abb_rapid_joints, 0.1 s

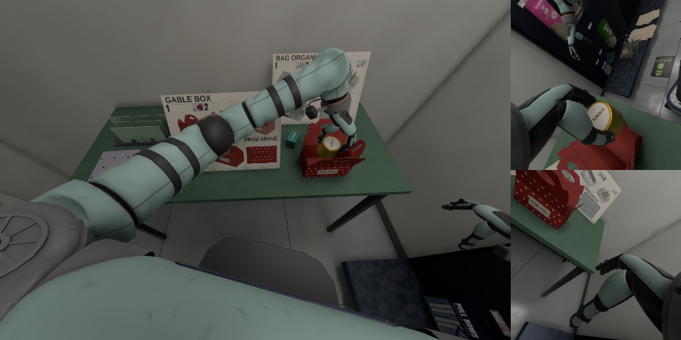R joints -22 54 29 129 83 -87 37, 313 -452 162, 0 1 -100, 100 0 0, 81, tips 13 -10 103, 18 89 104, 3 90 105. L joints 75 5 -40 65 106 -107 -5, 458 -125 228, 3 14 -99, 20 97 15, 50, tips 12 -8 104, 18 -70 105, 3 -70 105. Torso joints 314. Base. Camera 84 6 610, 53 14 -84, 23 -97 -2
T_ROB_R: MoveAbsJ [-21.8,53.5,29.0,129.1,82.8,-87.0,37.0], vmax, fine, tool0;
T_ROB_R: g_MoveTo 80.6;
T_ROB_R: Set_thumb [12.6,-10.3,103.3];
T_ROB_R: Set_index [17.8,89.0,104.3];
T_ROB_R: Set_middle [3.4,89.6,105.3];
T_ROB_L: MoveAbsJ [74.8,4.9,-39.9,65.3,106.2,-106.8,-5.1], vmax, fine, tool0;
T_ROB_L: g_MoveTo 49.9;
T_ROB_L: Set_thumb [12.3,-7.6,104.2];
T_ROB_L: Set_index [17.6,-70.2,105.2];
T_ROB_L: Set_middle [3.3,-69.9,105.3];
Set_torso [313.7];
Set_base [0.0,0.0,0.0];

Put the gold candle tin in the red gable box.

T_ROB_R: MoveAbsJ [-21.4,53.9,28.3,129.5,82.4,-87.4,38.0], vmax, fine, tool0;
T_ROB_L: MoveAbsJ [74.6,5.2,-39.7,65.2,106.5,-106.9,-5.4], vmax, fine, tool0;
T_ROB_L: g_MoveTo 35.0;
T_ROB_L: Set_thumb [13.8,-21.1,103.5];
T_ROB_L: Set_index [16.9,-60.9,104.5];
T_ROB_L: Set_middle [3.5,-65.9,104.6];
Set_base [29.8,28.0,-3.3];
